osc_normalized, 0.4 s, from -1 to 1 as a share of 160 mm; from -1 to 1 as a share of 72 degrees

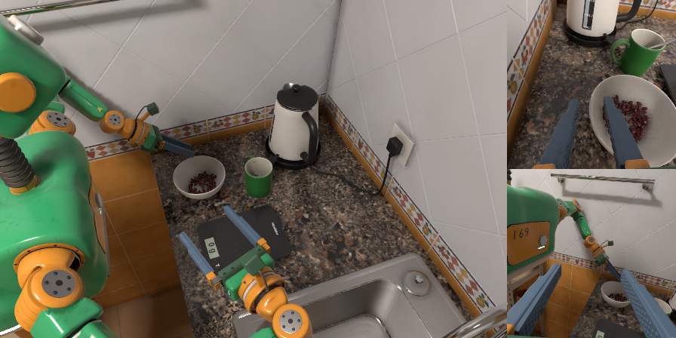R 317 -103 324, -30 95 -7, 95 30 3, 80. L 349 330 99, 78 -9 -61, 4 -98 20, 32. Camera 268 -499 895, 22 64 -74, 94 -33 -1

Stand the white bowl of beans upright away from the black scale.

[-0.002, -0.002, 0.000, 0.000, 0.000, 0.000, -1.00, -0.087, 0.007, 0.218, -0.001, -0.003, -0.005, 0.20]
